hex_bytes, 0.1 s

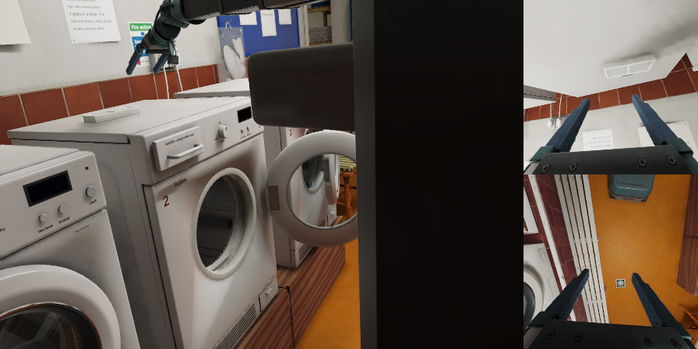R 926 135 898, 0 100 0, -77 0 64, 80. L -361 31 1214, -63 56 54, -68 -6 -73, 80. Camera 1344, -3 31 95, 100 10 0

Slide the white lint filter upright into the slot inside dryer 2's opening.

8048047FD8008008000007848B78857E17CD79D000
